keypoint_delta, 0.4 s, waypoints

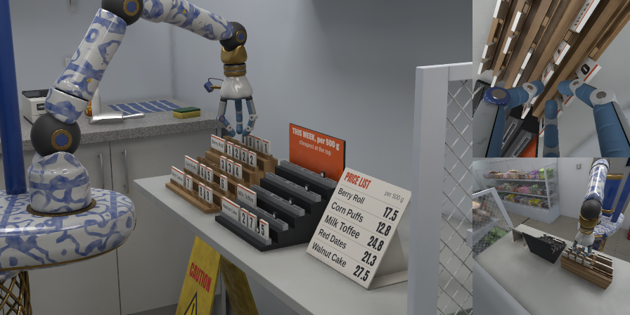R -1 389 1893, 4 100 2, 90 -5 44, 22, tips 0 -19 147, 16 9 146, -16 9 147. Base. Camera 571, -1 24 97, 100 2 0

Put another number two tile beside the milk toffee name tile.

R499526499495500500503499504t500502500i499500500m501499500 B500500500
